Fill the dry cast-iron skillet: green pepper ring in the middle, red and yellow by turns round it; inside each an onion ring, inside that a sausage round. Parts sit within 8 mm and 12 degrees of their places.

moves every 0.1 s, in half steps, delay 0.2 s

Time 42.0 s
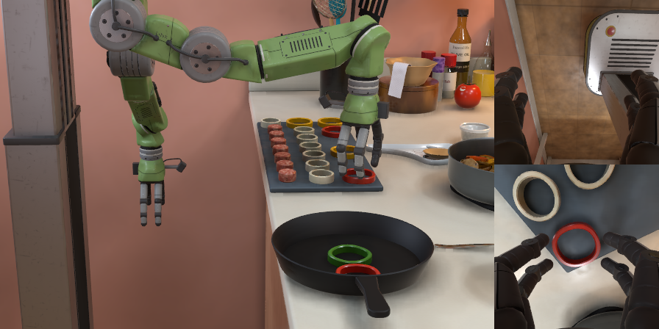C518 R557628630500600500546500589064t519460646i518540646m482540646r482460646e480571626 L439697744500600500503500400126t518574647i518426647m482426647r482574647e437582688

R498506502
hold
R498500500
hold
Rt500505500i500495500m500495500r500505500
hold
Rt500505500i500495500m500495500r500505500
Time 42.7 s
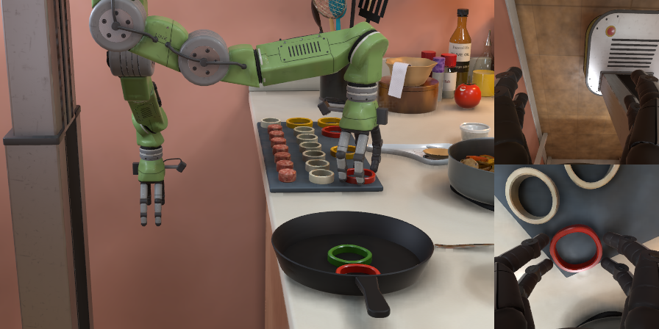C518 R557631631501600500546500589064t519460646i518540646m482540646r482460646e480572626 L439697744500600500503500400126t518574647i518426647m482426647r482574647e437582688

Rt500505500i500495500m500495500r500505500
Rt499500500i500495500m500499500r500505500
Rt500501500i500498500m500498500r500501500
Rt500504499i500493499m500493499r500506499
Rt500507499i500492499m500491499r500508499
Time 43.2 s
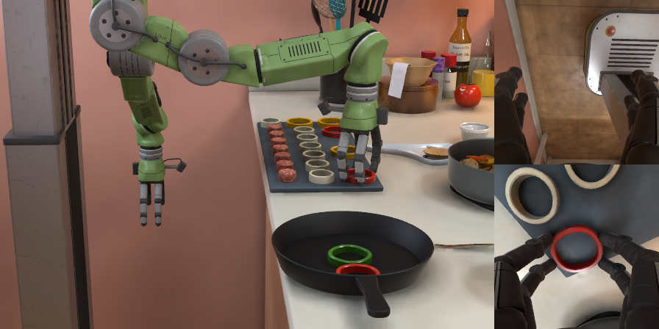C518 R557631630501600500546500589055t518464647i518535647m482536647r482465647e480572626 L439697744500600500503500400126t518574647i518426647m482426647r482574647e437582688

hold
Rr500508499
hold
Ri500492499
hold
R498488502
R498468502
R498450483500496500500
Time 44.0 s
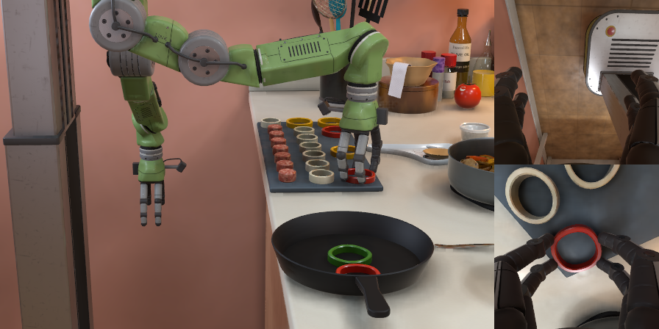C518 R557631630501600500546500589051t518466646i518533647m482534647r482466646e480572626 L439697744500600500503500400126t518574647i518426647m482426647r482574647e437582688

R498442454500490500500
R499450424500480500500
R498470399500470502500
R497488387500464502500
R498496381500462500500
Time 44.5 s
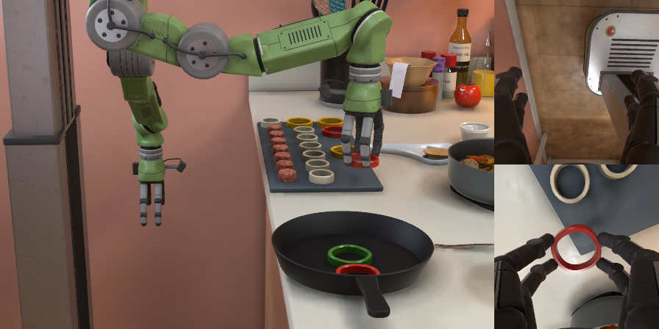C518 R557619620501600500537500593051t518466646i518533647m482534647r482467646e480568624 L439697745500600500503500400126t518574647i518426647m482426647r482574647e437582688

R498498383500462500500
R497500385498462500500
R497500385498462500500
R497498385498462500500
R497498385498462500500e525500446 Le502500500
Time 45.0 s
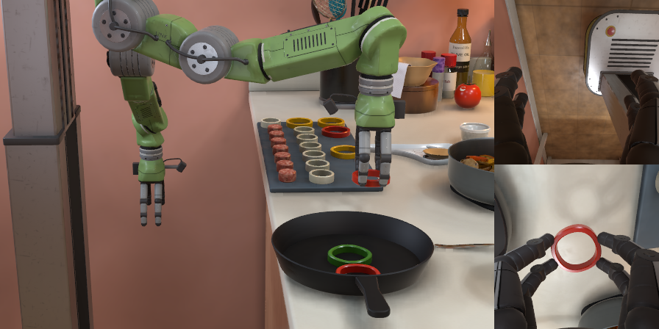C518 R557619589500600501503499600051t518466646i518533647m482533647r482467646e483568612 L439697744500600500503500400126t518574647i518426647m482426647r482574647e437582688

R497498385498462500500
R497498388498462500500
R498500393498462500500
R498506411498466500500
R498512436498472498500
